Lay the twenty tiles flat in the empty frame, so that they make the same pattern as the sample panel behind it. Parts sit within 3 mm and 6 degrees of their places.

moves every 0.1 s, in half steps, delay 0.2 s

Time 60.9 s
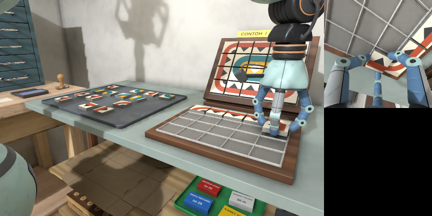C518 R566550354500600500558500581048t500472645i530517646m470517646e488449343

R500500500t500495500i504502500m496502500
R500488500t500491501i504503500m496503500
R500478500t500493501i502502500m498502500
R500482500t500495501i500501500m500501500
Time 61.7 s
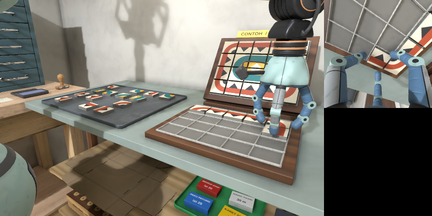C518 R566548354500600500558500581063t500462646i535520647m466520647e488448343

R489478510
R474476524
R457480539
R442484556
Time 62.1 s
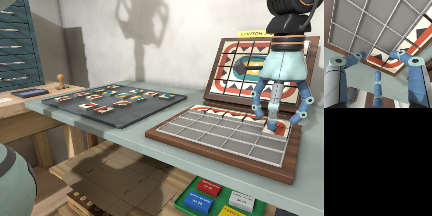C518 R565546355501600500558500581064t500460646i535520647m465520647e487446343

R429490566502498501500
R423496572
R423498572500498500500
R424500573
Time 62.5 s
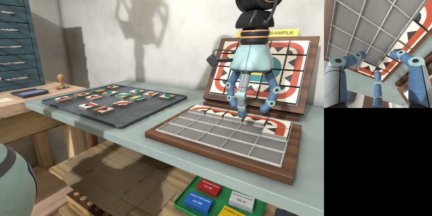C518 R551542368501600500558499582064t500460646i535520647m465520647e478437348

R424500573501498503500
R423500572501498503500
R423500572
R423500572500498500500
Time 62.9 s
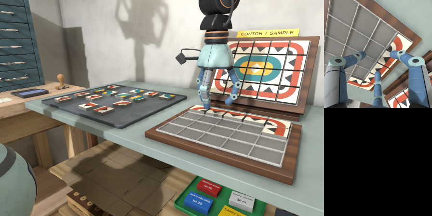C518 R536542382501600500557500582065t500460646i535520647m465520647e469430355

R422500574
R422500574502498501500
R423500572
R423500572501498503500
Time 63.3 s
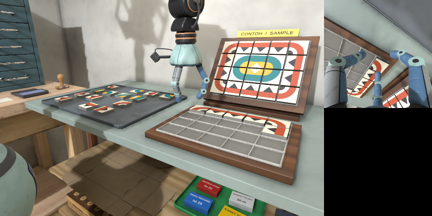C518 R516542399501600499556500583065t500460646i535520647m465520647e459425361

R423500572
R423500572502498501500
R422500574
R422500574500498500500
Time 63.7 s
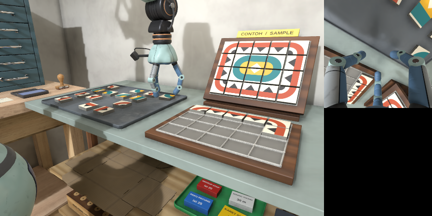C518 R499542414500600500554500584065t500460646i535520647m465520647e452423367

R424500573
R423500575501498503500
R423500572
R423502572502498501500
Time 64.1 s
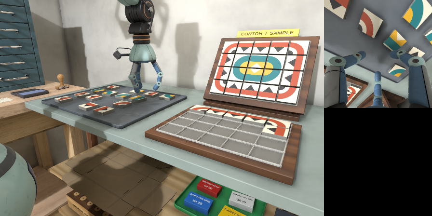C518 R482542430501600499553500584065t500460646i535520647m465520647e444424373

R422506574
R422510574502498501500
R423514572
R425516569502498501500
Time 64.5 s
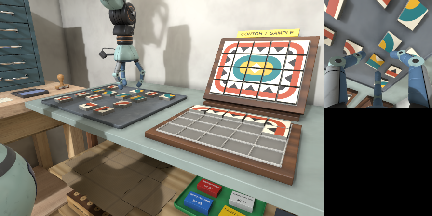C518 R465543446501600500552500585065t500460646i535520647m465520647e438426381

R429518566
R440518555500498500500
R455516543
R470512529
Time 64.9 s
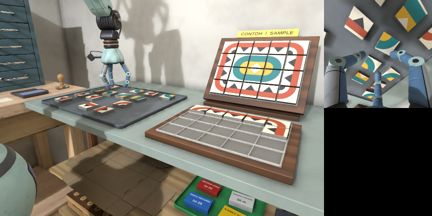C518 R448546460501600500551500586065t500460646i535520647m465520647e431432390

R482510517
R493506507
hold
R500500500
